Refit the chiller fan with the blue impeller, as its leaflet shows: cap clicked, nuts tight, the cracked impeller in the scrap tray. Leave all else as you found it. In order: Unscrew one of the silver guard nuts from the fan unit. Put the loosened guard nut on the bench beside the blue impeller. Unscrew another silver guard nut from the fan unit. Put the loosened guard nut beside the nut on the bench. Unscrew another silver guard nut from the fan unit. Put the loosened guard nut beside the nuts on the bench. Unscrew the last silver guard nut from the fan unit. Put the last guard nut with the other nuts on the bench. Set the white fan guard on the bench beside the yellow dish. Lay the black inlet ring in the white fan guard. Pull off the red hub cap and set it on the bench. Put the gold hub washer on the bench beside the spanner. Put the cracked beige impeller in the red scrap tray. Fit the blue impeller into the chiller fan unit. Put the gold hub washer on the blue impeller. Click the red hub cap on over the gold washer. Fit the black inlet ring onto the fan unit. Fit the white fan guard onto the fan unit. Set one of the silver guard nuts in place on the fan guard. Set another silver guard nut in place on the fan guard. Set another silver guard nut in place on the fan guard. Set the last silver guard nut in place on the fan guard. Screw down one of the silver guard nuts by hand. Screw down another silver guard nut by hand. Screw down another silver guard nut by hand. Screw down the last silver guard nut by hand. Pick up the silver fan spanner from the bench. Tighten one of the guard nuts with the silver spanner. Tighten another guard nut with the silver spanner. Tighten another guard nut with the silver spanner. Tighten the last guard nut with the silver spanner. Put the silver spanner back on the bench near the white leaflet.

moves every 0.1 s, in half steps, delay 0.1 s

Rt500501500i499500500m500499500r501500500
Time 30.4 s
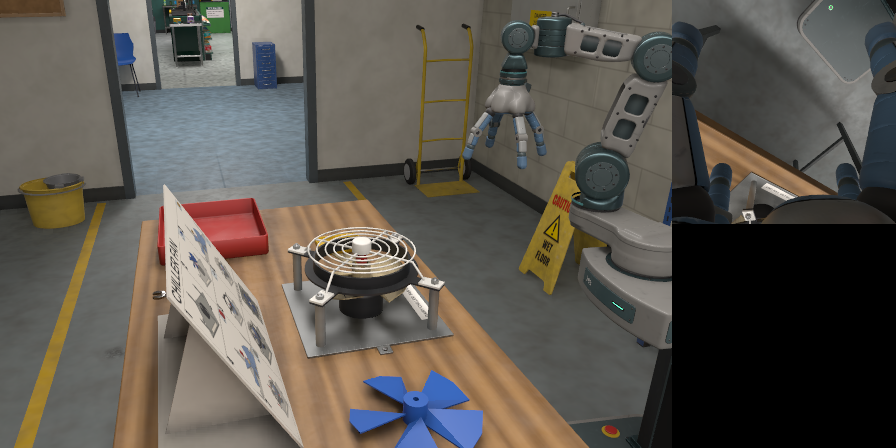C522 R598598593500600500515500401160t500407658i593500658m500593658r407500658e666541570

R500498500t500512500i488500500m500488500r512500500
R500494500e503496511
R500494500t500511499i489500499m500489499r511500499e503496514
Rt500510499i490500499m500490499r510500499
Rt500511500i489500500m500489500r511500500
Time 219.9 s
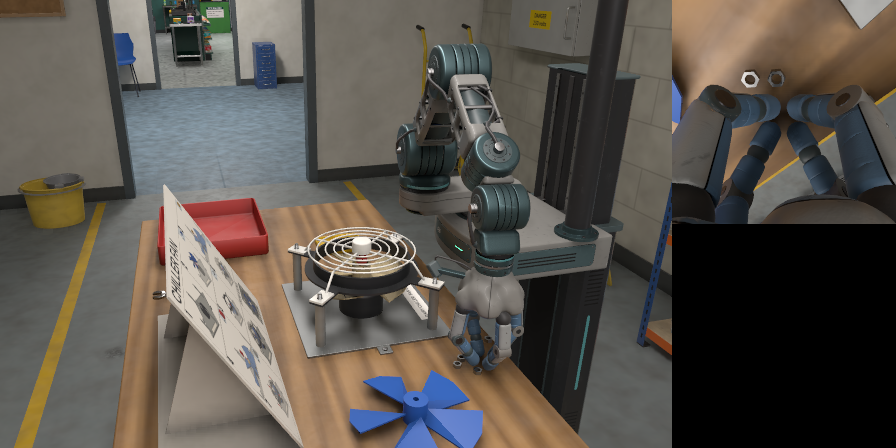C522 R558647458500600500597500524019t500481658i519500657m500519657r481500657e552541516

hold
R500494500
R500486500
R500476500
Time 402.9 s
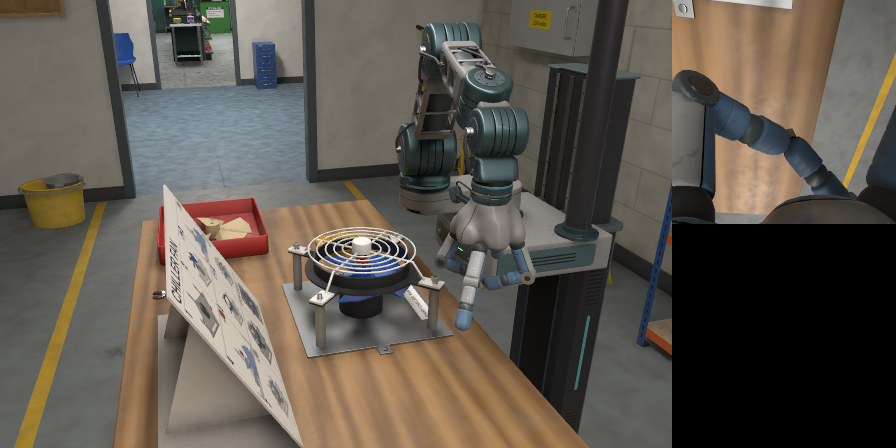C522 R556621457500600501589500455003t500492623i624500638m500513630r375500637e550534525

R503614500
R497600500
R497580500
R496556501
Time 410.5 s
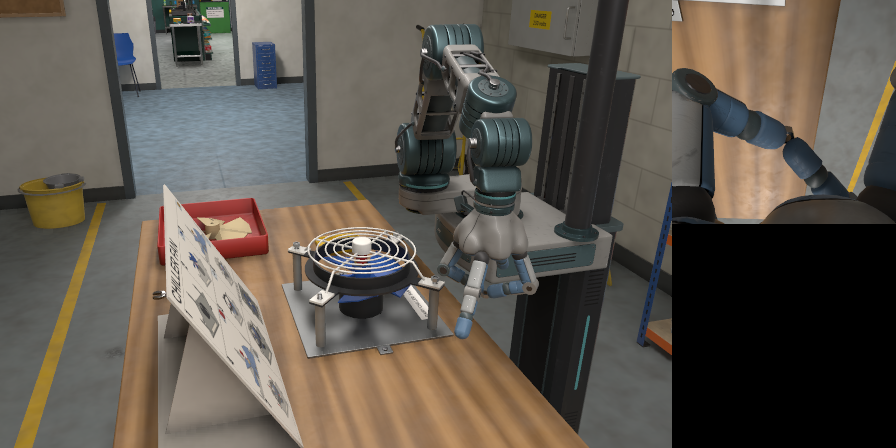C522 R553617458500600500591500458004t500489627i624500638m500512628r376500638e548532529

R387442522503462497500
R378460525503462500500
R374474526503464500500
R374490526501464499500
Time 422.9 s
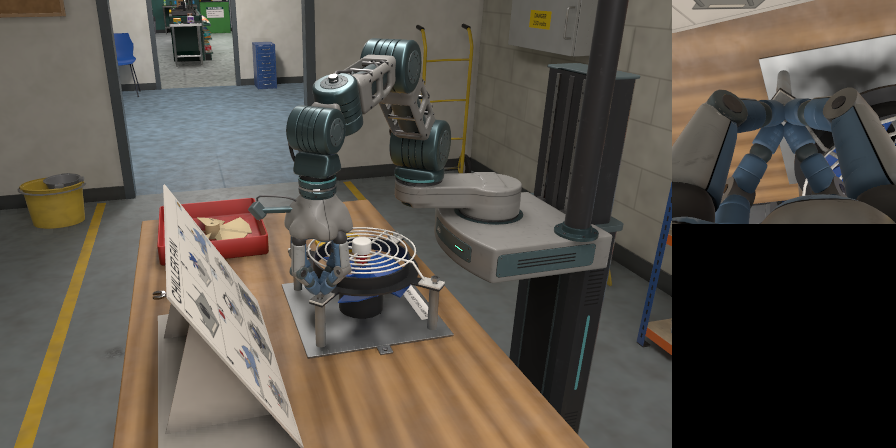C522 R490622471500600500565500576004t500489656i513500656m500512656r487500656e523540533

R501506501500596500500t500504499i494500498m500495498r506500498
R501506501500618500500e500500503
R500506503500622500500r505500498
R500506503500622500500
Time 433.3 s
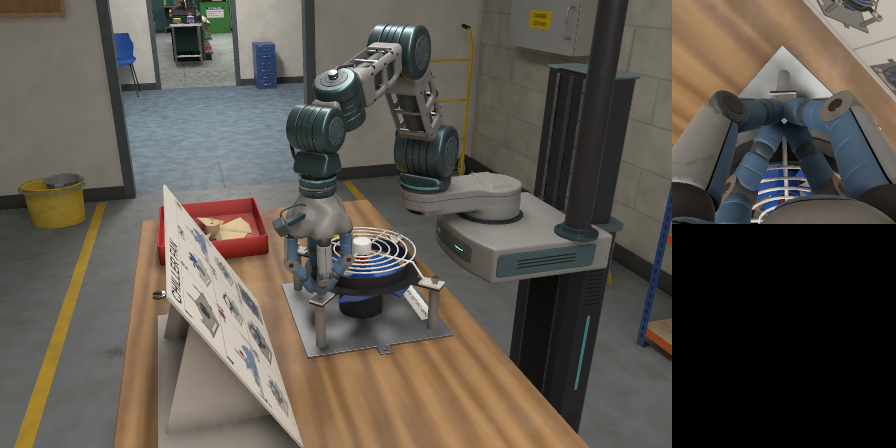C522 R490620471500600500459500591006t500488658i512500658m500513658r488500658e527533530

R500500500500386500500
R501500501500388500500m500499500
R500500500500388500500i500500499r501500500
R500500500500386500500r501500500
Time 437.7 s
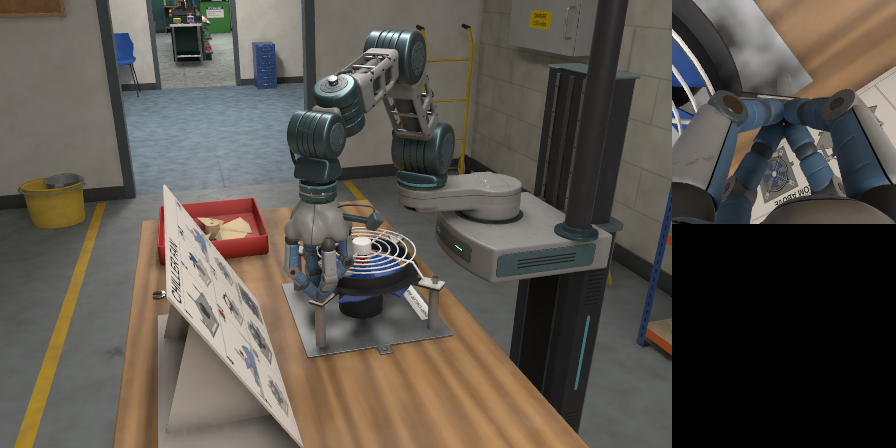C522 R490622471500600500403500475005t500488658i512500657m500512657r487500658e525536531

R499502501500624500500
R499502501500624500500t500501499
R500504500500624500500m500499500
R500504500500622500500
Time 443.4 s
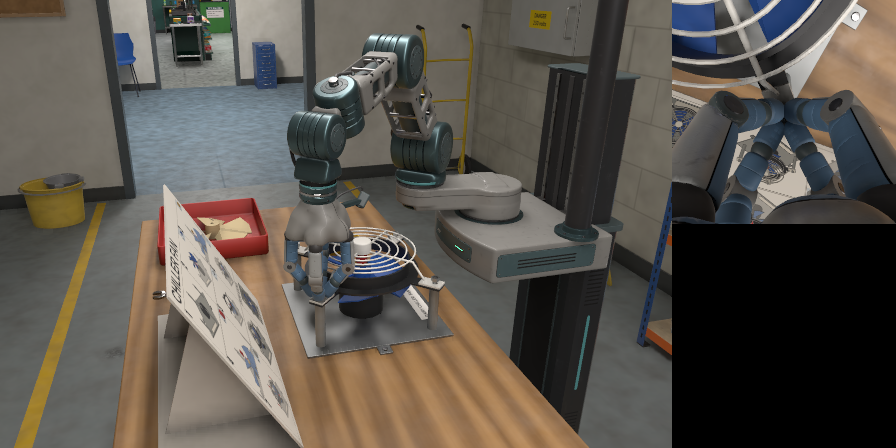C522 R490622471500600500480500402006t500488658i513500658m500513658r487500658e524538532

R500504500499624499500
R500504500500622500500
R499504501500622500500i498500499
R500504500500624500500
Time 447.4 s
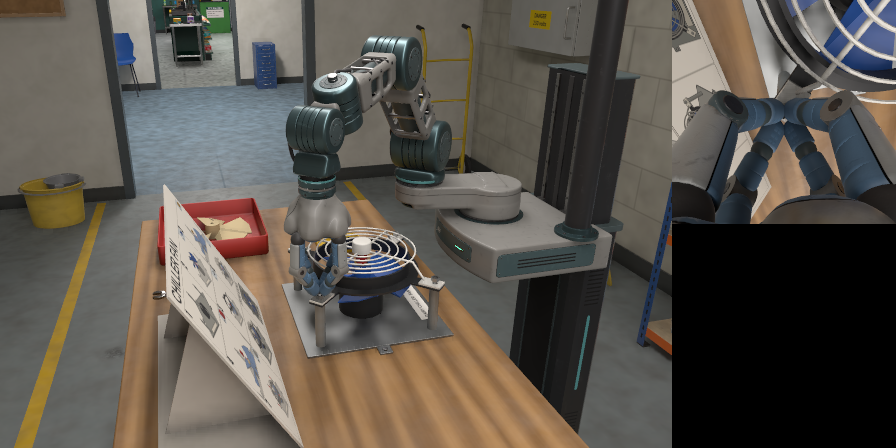C522 R490620471500600500586500449006t500488658i513500658m500513658r487500658e524539533

R501500501500386500500
R500500500500386500500
R499500499500388500500e499510504
R500500500500388500500
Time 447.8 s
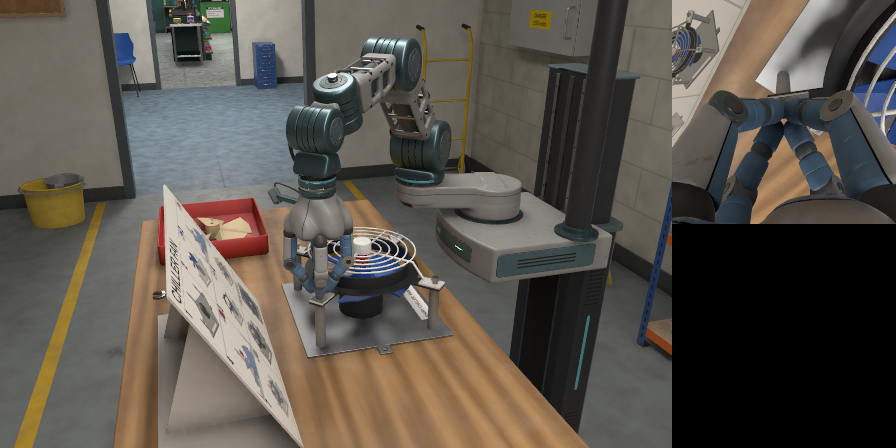C522 R490620471500600500598500519006t500488658i513500658m500513658r487500658e524539533

R500500500500388500500
R500508500500420500500
R500518500
R499516501500528500500
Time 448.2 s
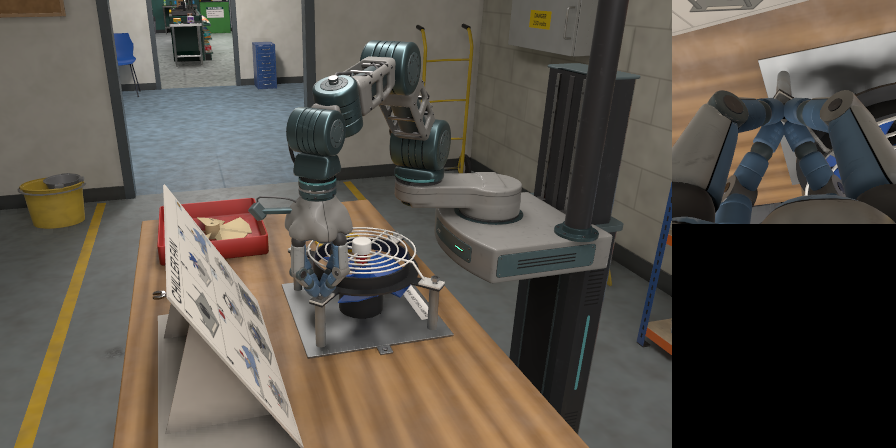C522 R490622471500600501566499576006t500488658i513500658m500513658r487500658e523541533

R500506500499584501500
R500504500500614500500m500499499
R500504500500622500500
R500504500500624500500e500500500
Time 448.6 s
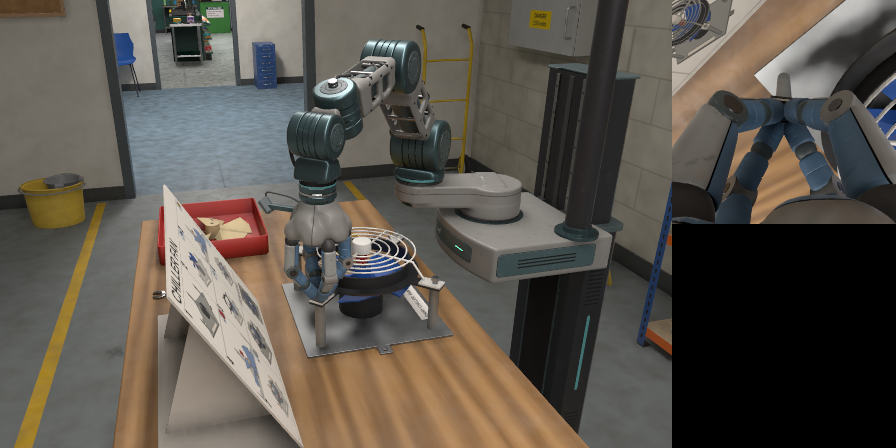C522 R490623471500600500599500514006t500488658i513500658m500513658r487500658e523540533

R500502500500624500500
R499502501500624500500t500501499
R500504500500624500500m500498499r502500499
R500504500500624500500i498500499
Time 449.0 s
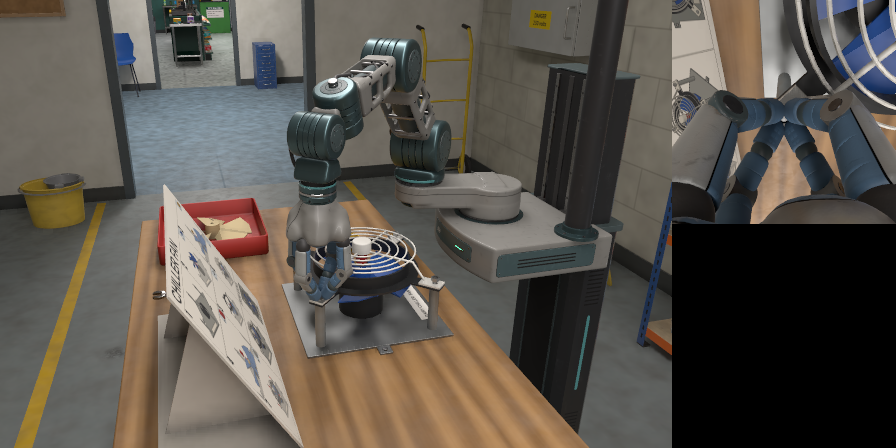C522 R490623471500600500573500431006t500487657i513500658m500513658r487500658e524539533

R500502500500624500500
R500502500501624499500
R499502501500624500500e497502500
R499504501500624500500r502500499
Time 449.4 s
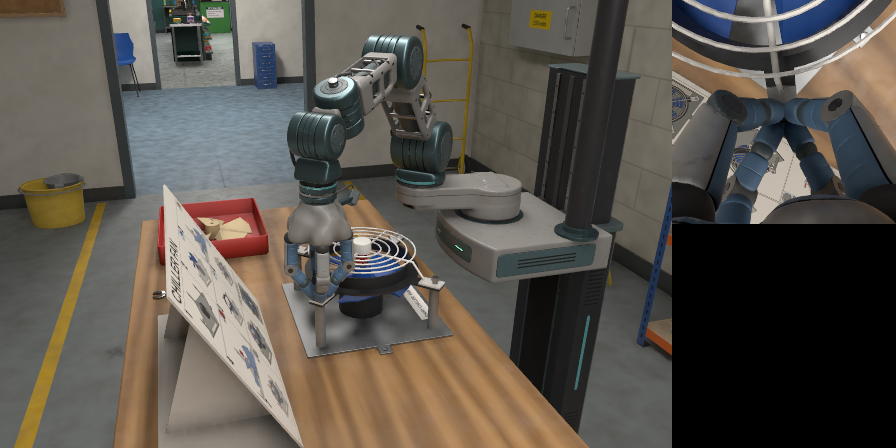C522 R490623471500600500492500400006t500487657i513500658m500513658r488500658e524538532

R499502501499624499500t500502500m500497499
R500504500499624499500i498500499
R500504500500624500500
R500502500500624500500
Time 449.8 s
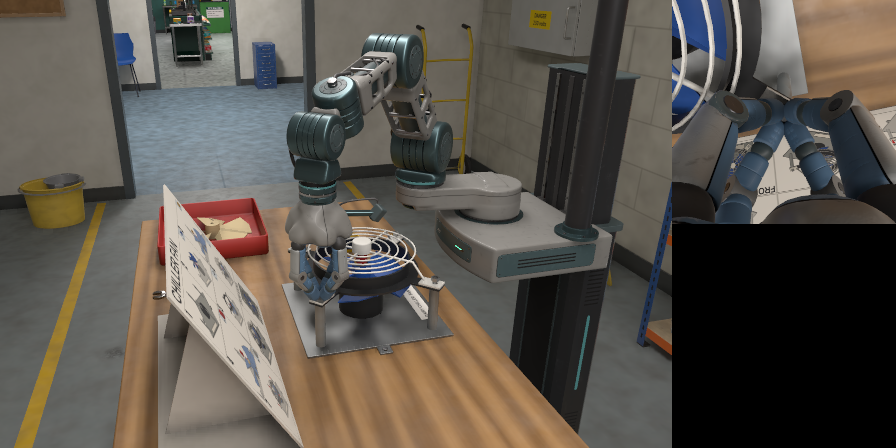C522 R490623471500600500423500436005t500488658i513500658m500512658r488500658e524538532

R500504500500624500500
R500504500500624500500i497500499
R499504501500624500500
R499504501500624500500t500501499
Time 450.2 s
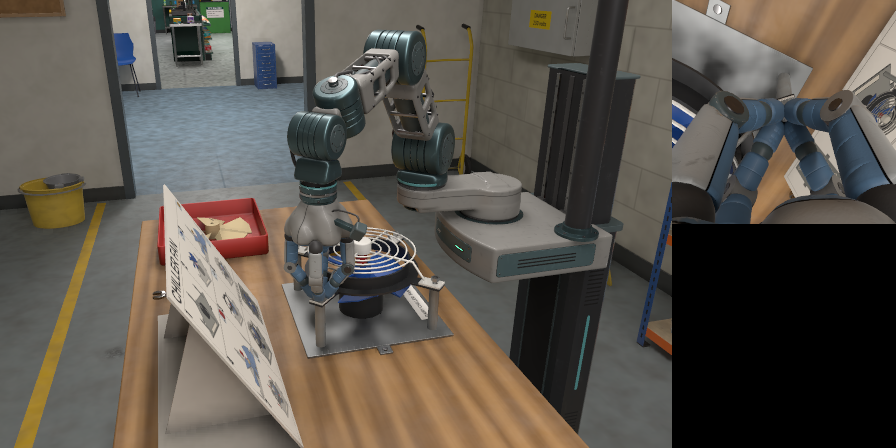C522 R490623471500600500405500531005t500488658i512500658m500512658r488500658e525536530

R499504501500624500500r503500499e499500499
R499504501500624500500
R499502501500624500500m500497498
R500504500500624500500t500502499
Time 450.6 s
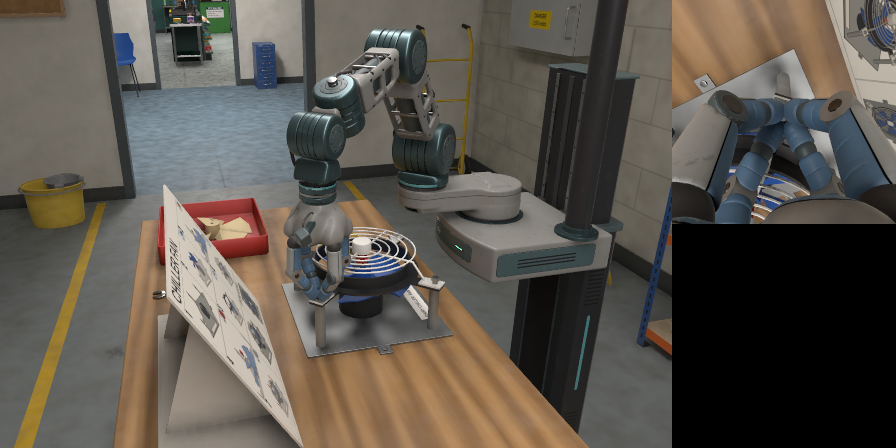C522 R490623471500600500465500594005t500488657i512500658m500512658r488500658e526535530

R500504500500622500500m500499499
R500504500500588500500i498500499
R500504500500540500500r503500498
Rm500499500
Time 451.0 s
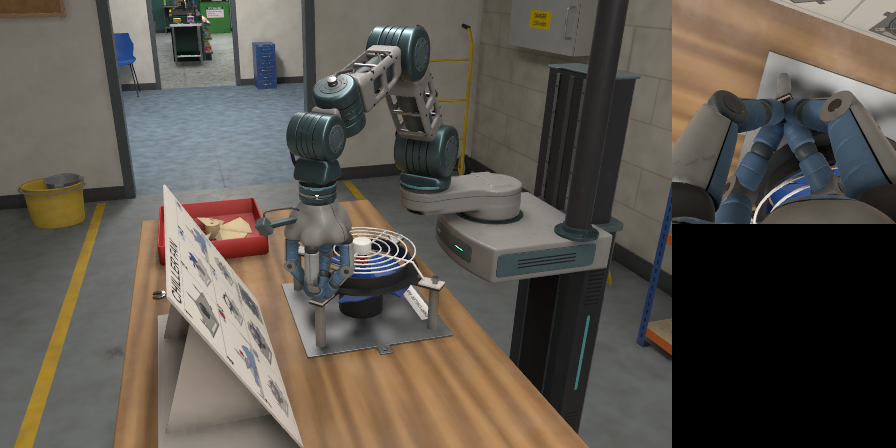C522 R490623471500600500525500597005t500488657i512500658m500512657r488500658e526534529

hold
hold
R500492500500456500500m500499500
R500484500500412500500t500501500
R500486500500392500500i499500499r501500500
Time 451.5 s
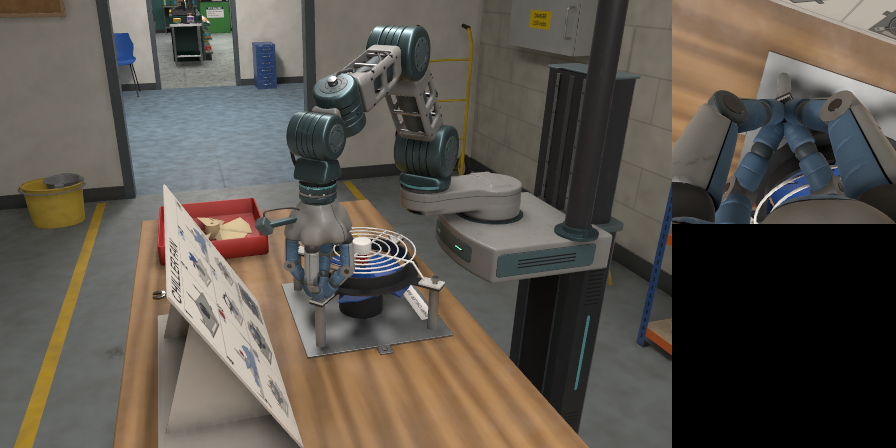C522 R490622471500600500504500600005t500488657i512500658m500512658r488500657e526534530

R501494501500390500500t500500501i499500500m500499500
R499500501500390500500t500499500i499500500r500500501
R500500500500390500500t500500499i499500500e493510507
R500500500500392500500i499500500r501500500
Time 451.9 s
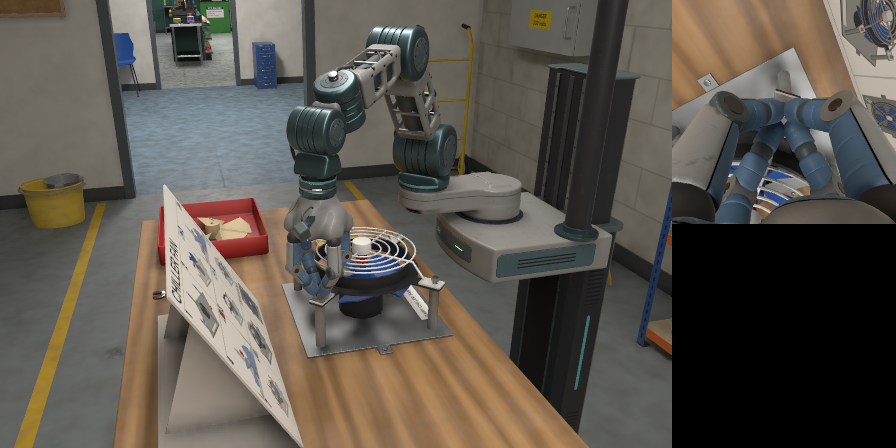C522 R490621471500600500438500579006t500488658i513500658m500513658r487500658e526534530

R499500501500392500500m500499499
R500500500500390500500t500501500
R500500500500390500500
R500500500500392500500
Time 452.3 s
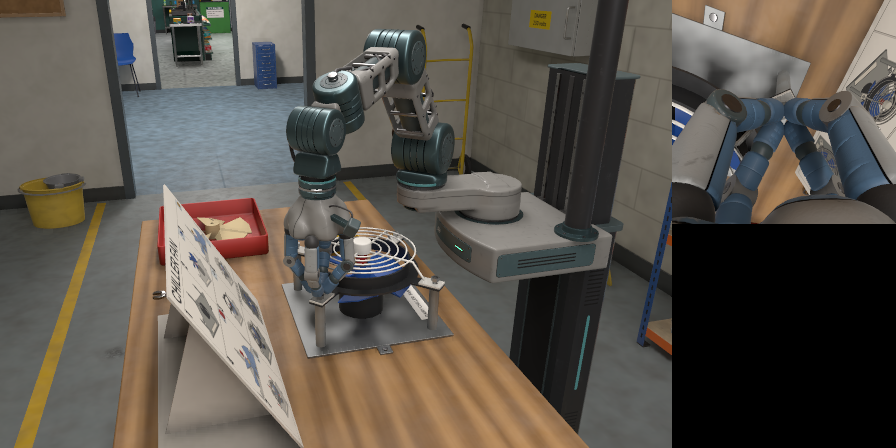C522 R490621471500600500400500510006t500487657i513500658m500513658r487500658e525536532

R500500500500392500500
R500500500500390500500
R500500500500390500500
R500500500500390500500
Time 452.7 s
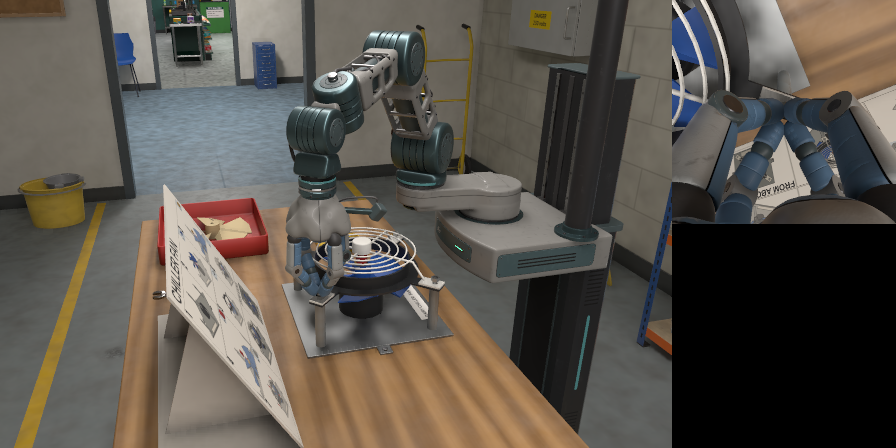C522 R490621471500600500424500435006t500487658i513500658m500513658r487500658e525536532

R500500500500390500500e496508501
R500500500501392501500
R501502501501398501500
R500510500500436500500
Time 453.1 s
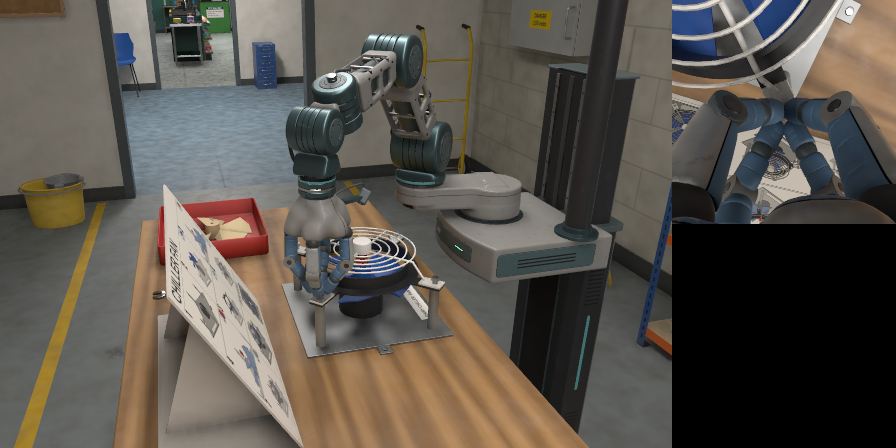C522 R490621471500600500504500400006t500487658i513500658m500513658r487500658e524538533

R500518500500484500500
R500514500500542500500
R500504500500586500500
R500504500500606500500i499500499r501500499e500502500
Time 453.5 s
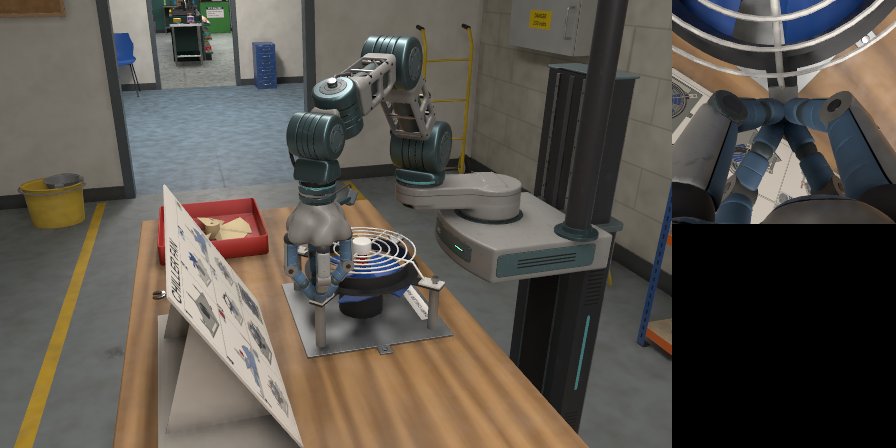C522 R490623471500600500502500400006t500487658i513500658m500513658r487500658e524538532

R500504500500610500500
R499502501500612500500
R500504500500612500500i499500499
R500504500500612500500
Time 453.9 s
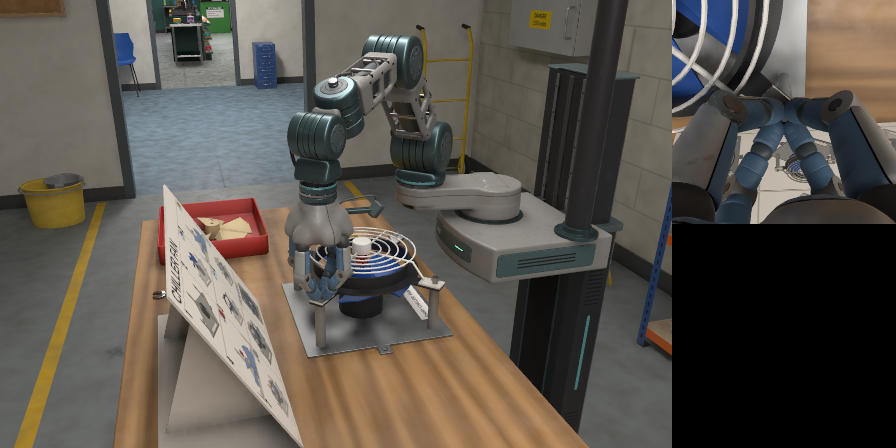C522 R490623471500600500437500422006t500487658i513500658m500512657r487500658e524538532

R499502501500612500500i498500499r502500499
R499502501500612500500m500499500
R500502500500612500500
R500502500499612499500
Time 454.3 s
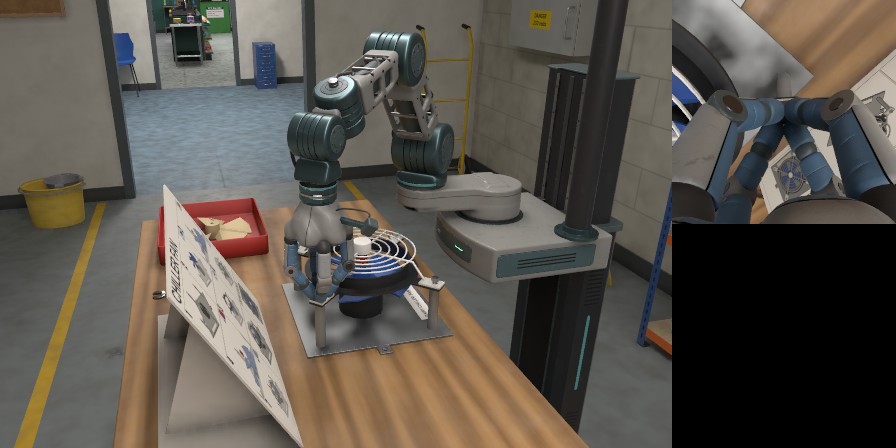C522 R490623471500600500400500502006t500487658i513500658m500513658r487500658e525536531

R500502500500610500500t500501500i497500499e499500501
R499502501500610500500r503500499
R499502501500612500500
R500502500500612500500t500502499m500498499
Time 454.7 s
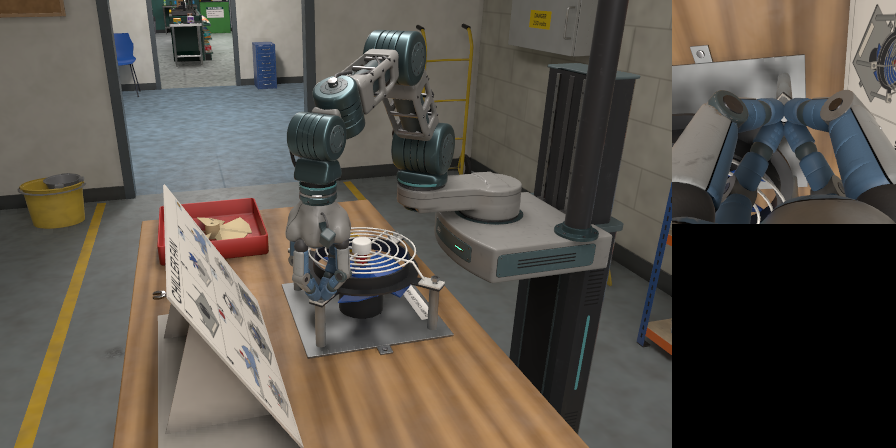C522 R490623471500600500432500573006t500487658i513500658m500513658r488500658e525536530

R500502500500612500500
R499502501500612500500
R500504500500604500500
R500504500500566500500
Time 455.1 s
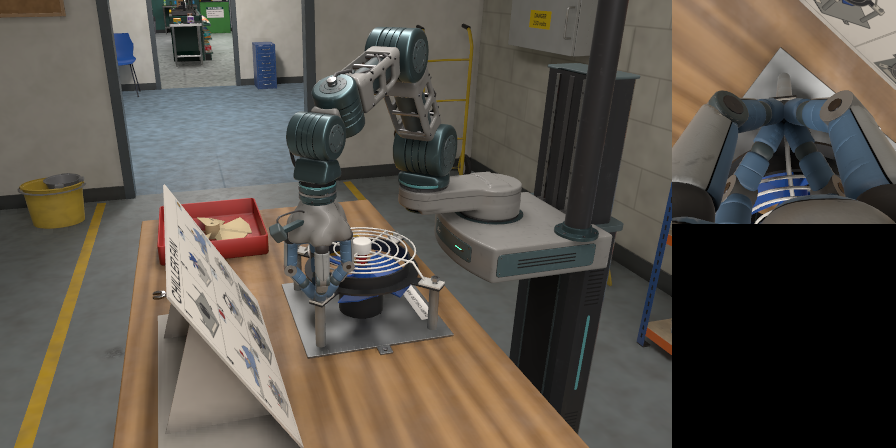C522 R490623471500600500506500600005t500488657i512500657m500512658r488500658e526534529

R499502501500526500500
hold
hold
R501486501500478500500
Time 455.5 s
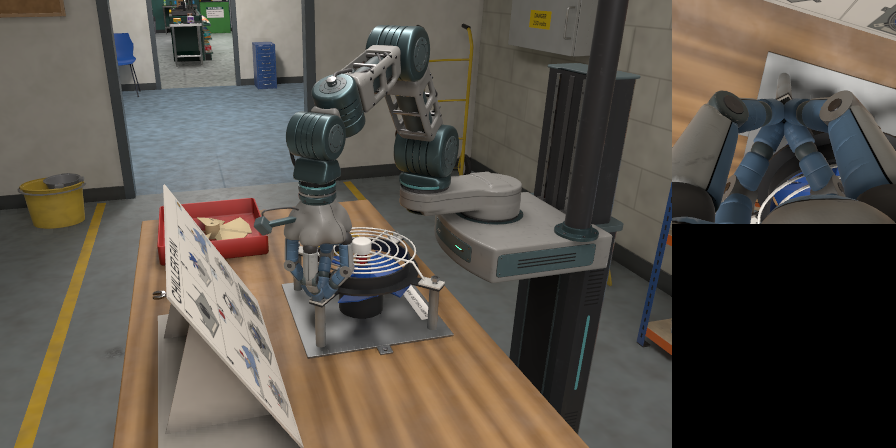C522 R490623471500600500525500597005t500488657i512500657m500512658r488500658e526534529

R501470501500452500500
R504462501500420500500t500501500i499500500m500499500r501500500
R510464501500396500500t500500499r500500499
R518466504500386500500t500500499i499500500r500500499
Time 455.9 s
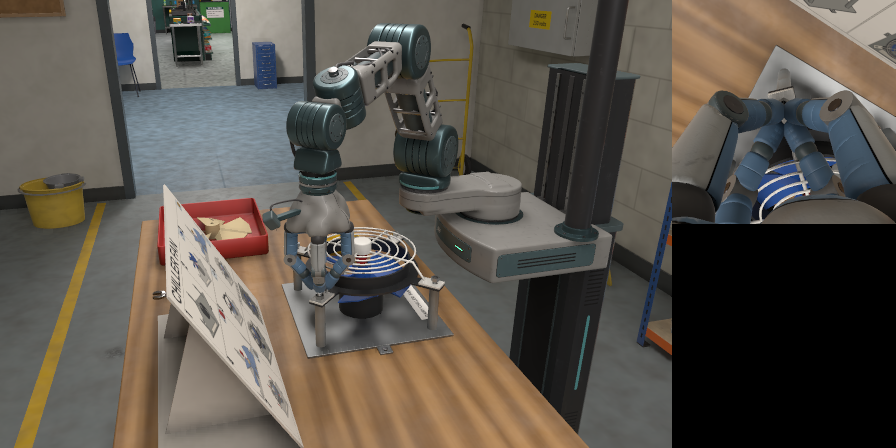C522 R491618471500600500492500600005t500488658i512500658m500512658r488500658e527533531

R524466507500384500500t500500499i500500499r500500499e510494521
R531466509500382500500t500501500m500499499r501500500e513492524
R538470510500382500500r501500500e514492526
R541476510501382499500i499500500
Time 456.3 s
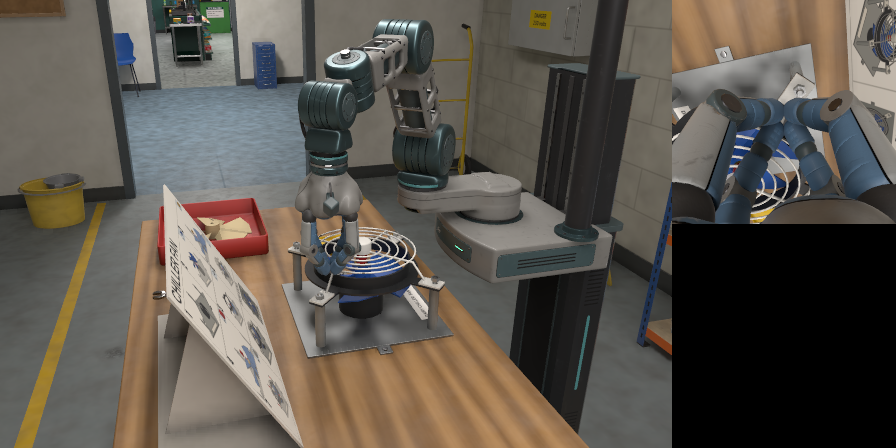C522 R497610473500600499414500550006t500488657i513500657m500513658r487500657e530531537

R544480510501382499500i499500500
R545484512500382500500
R547486513500384500500
R548488512501384499500
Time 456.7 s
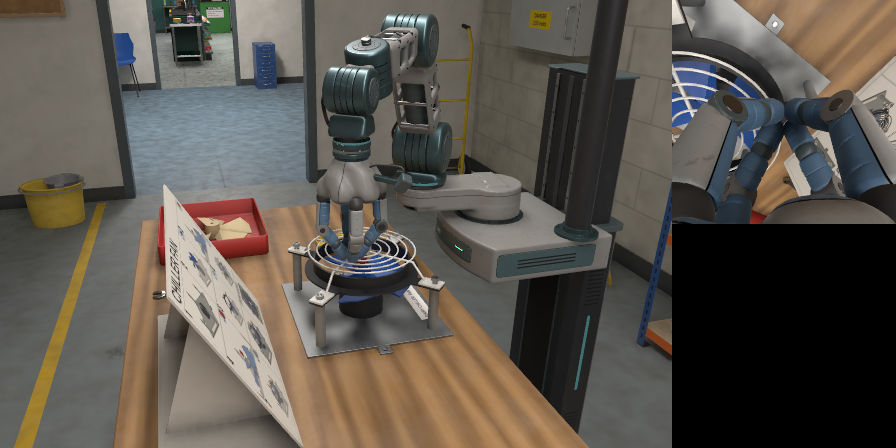C522 R506606475500600500406500466006t500488657i513500658m500513658r487500658e534528542

R547492510501382499500
R548494512500382500500
R549496513500382500500
R548498512500384500500
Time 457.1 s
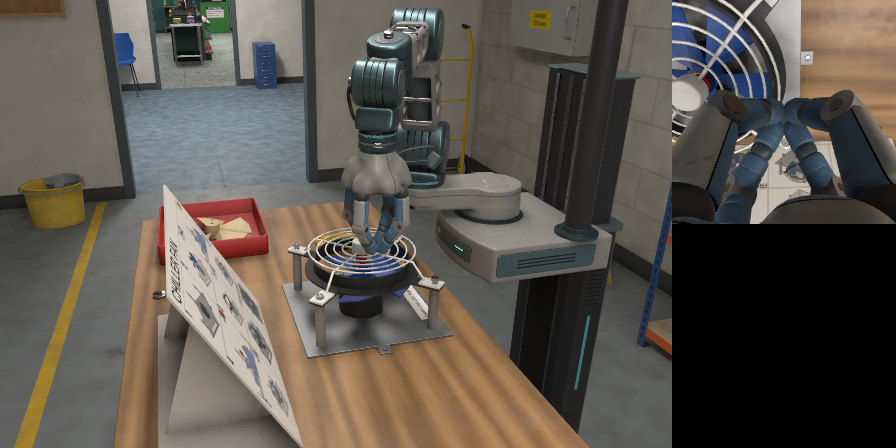C522 R516604478500600499465499406006t500488657i513500658m500513658r487500658e538526547

R548502512501384499500
R548504512503382500500
R548504512500382500500
R547508510500382500500
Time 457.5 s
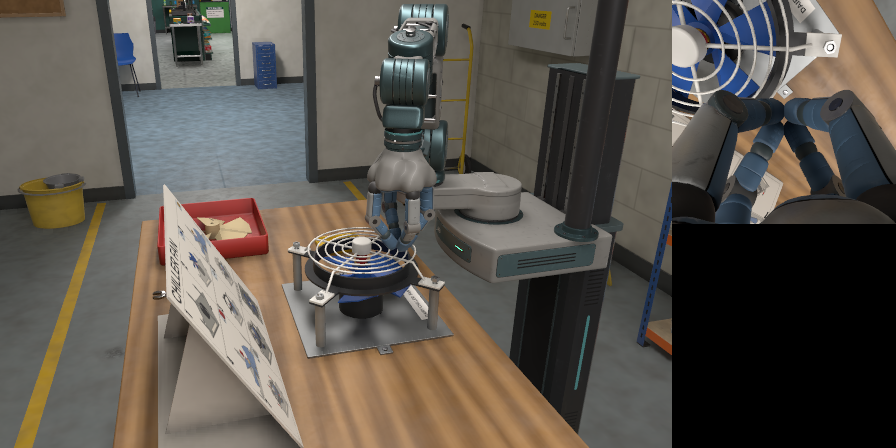C522 R527604480500600500549500413006t500488657i513500658m500513658r487500658e541525550

R544512513500384500500
R541514510500384500500
R537518509500382500500
R530520507500382500500
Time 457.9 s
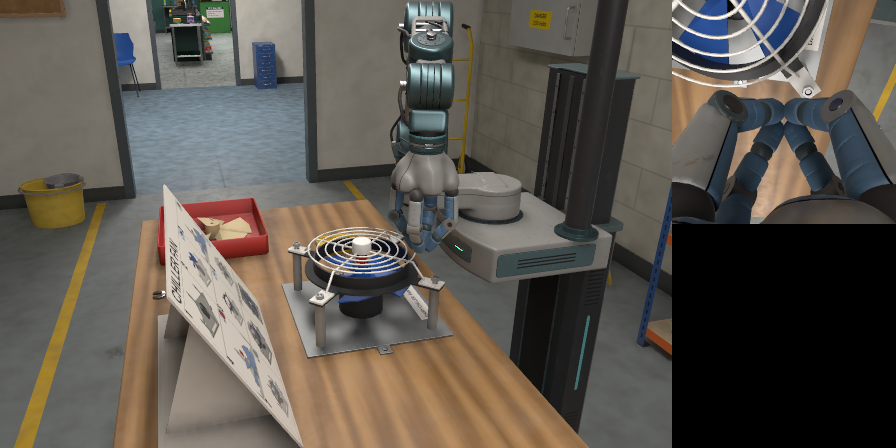C522 R536607483500600500598500481006t500488657i513500658m500513658r487500658e543524553

R524522507501382499500
R518524504500382500500
R513526504500386500500
R507526501500404500500
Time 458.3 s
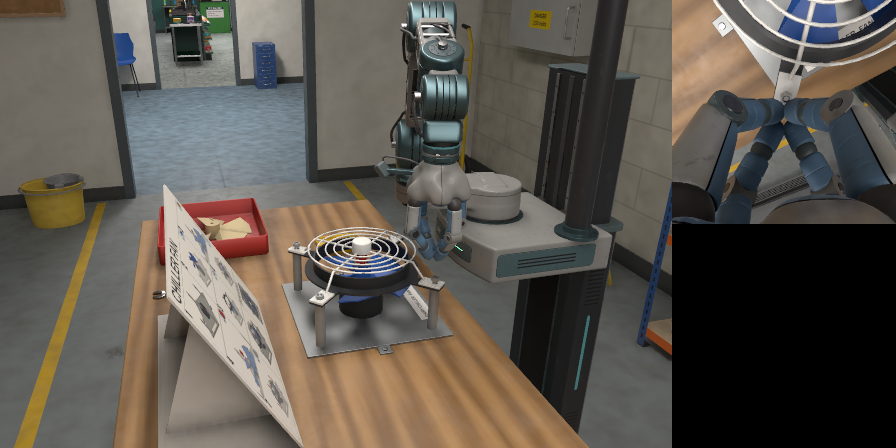C522 R540612484500600500584500554006t500488657i513500658m500513658r487500658e544524552

R501526501500428500500
R500516500500460500500
R500506500500486500500
R500500500
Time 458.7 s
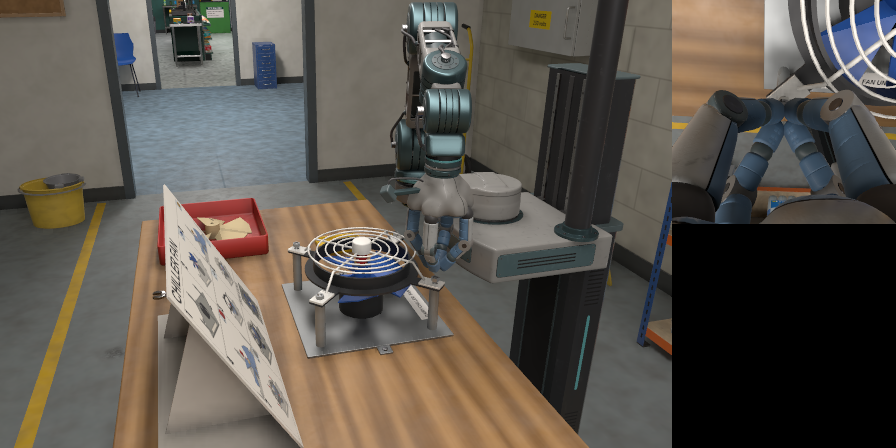C522 R541617484500600501543499590006t500488657i513500658m500513658r487500658e544525551

hold
hold
R500512500499480499500
R500526500497464500500
R500530503499474501500
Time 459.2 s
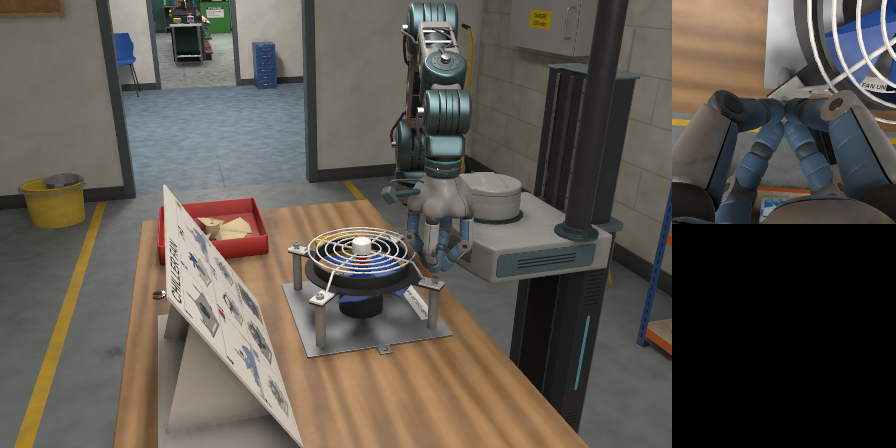C522 R541617484500600500538500593006t500488657i513500658m500513658r487500658e544525551

R501524501500498500500
R500514500500548500500e499508496
R500506500500594500500e499508499
R501506501500618500500
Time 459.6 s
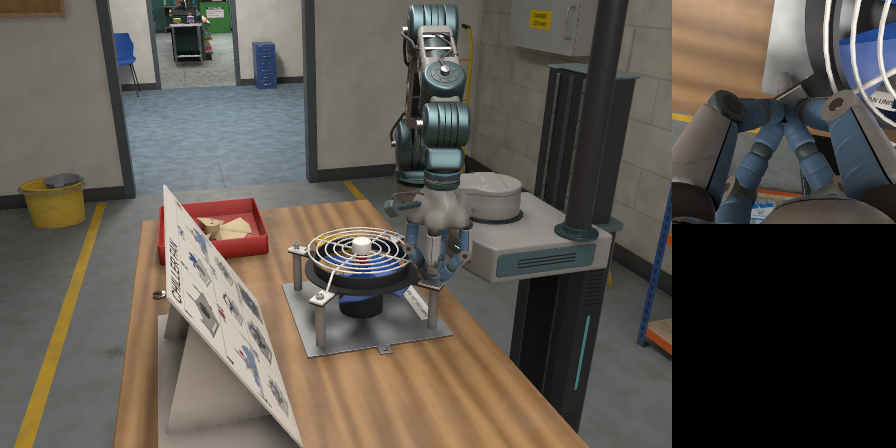C522 R541622484500600499549501587006t500488657i513500658m500513658r487500658e544526550

R500506500501624499500
R500504500501624499500
R500504500500624500500i498500500
R501506501500624500500
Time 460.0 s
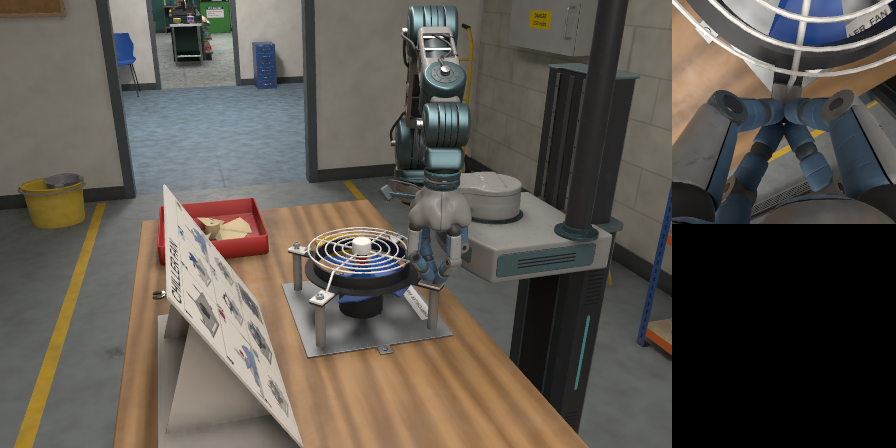C522 R541622484500600500599500517006t500488657i513500658m500513658r487500658e544526549

R501506501499622499500r502500500
R500504500500622497500t500501500m500498500
R500504500501624499500i498500499
R500506500501624499500r503500499
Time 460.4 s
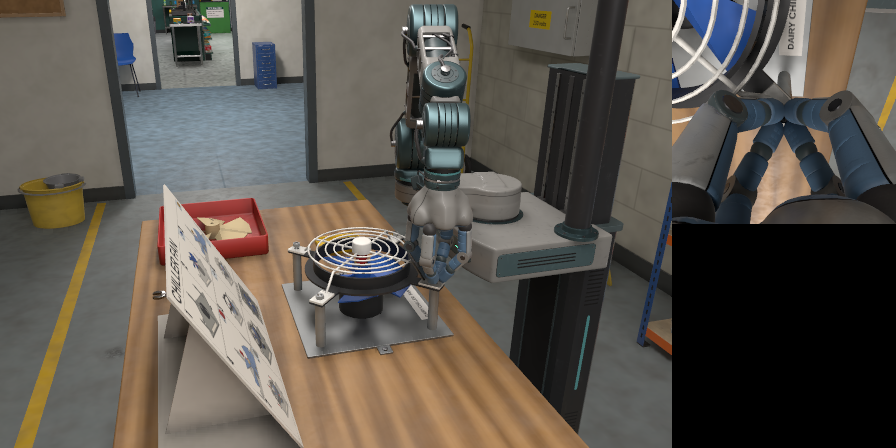C522 R541622484500600499582499442006t500487658i513500658m500513658r487500658e544526550

R501506501501624499500m500498499e499504501
R501506501501622499500
R501506501500622500500i497500499r503500498
R501506501500624500500t500502499
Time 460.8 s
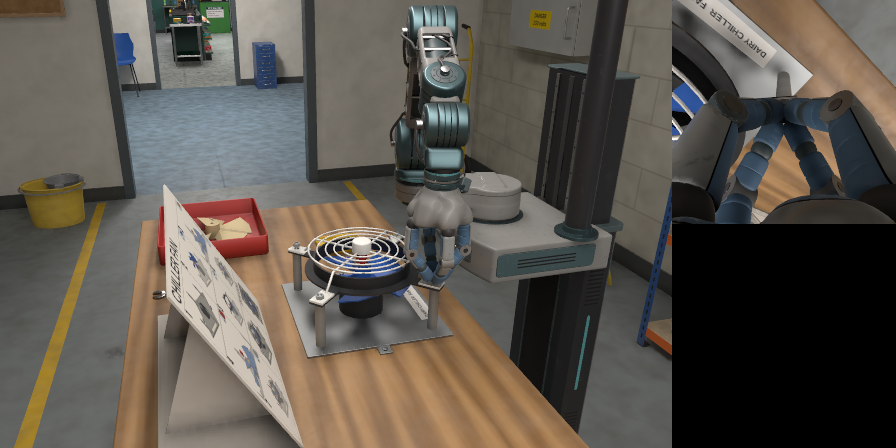C522 R541622484500600499506500400006t500487658i513500658m500513658r487500658e544526549

R501506501500624497500
R501506501500622497500r504500498
R501506501501622499500
R501506501501624499500i497500498m500497498
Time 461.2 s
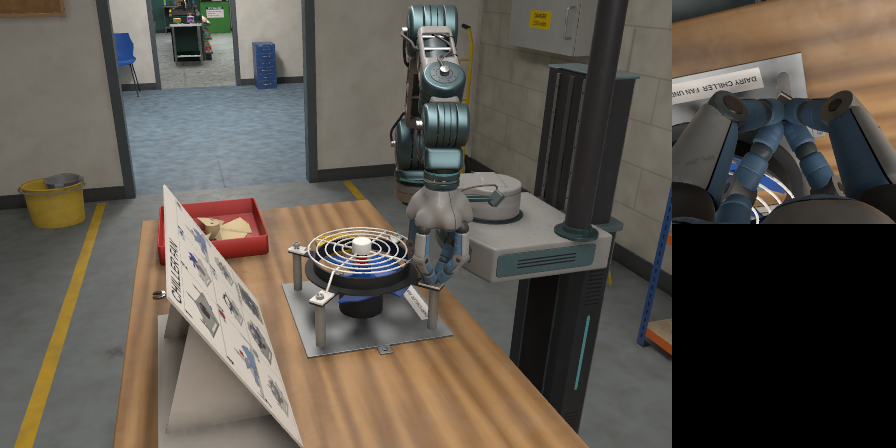C522 R541622484500600499425500433006t500488658i513500658m500513658r487500658e544526550

R500506500500624500500e499506499
R501504501500622500500
R501504501500622500500
R500506500501624499500r504500499
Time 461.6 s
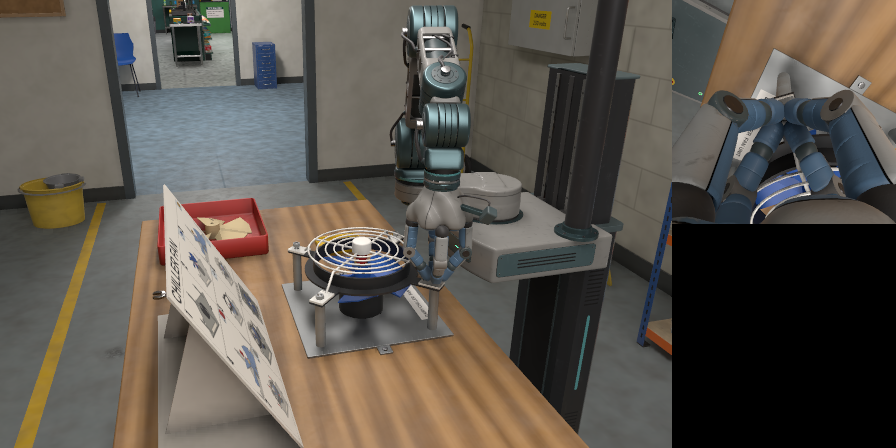C522 R541622484500600499404500528005t500488658i513500657m500513657r488500657e544526549

R500504500501624499500i496500499
R501504501500624500500
R501506501500616500500m500497499r504500498
R500506500500574500500
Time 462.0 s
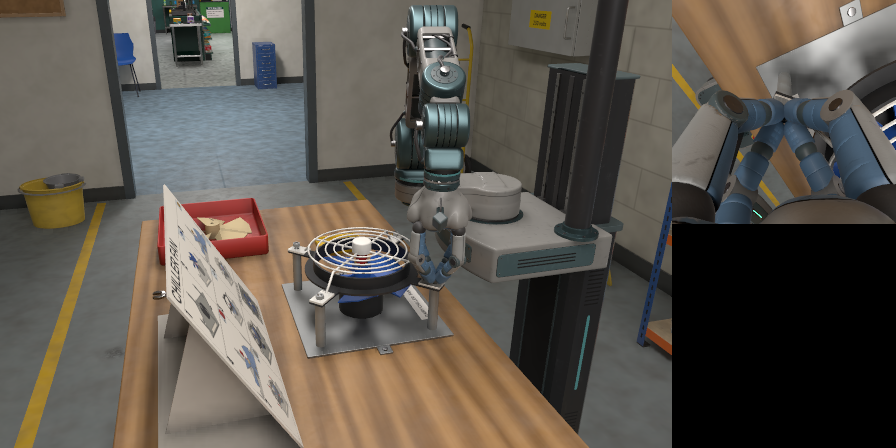C522 R541622484500600500462500592005t500488657i513500658m500513657r488500658e544526549

Rm500496499r504500498
Ri496500498
hold
hold
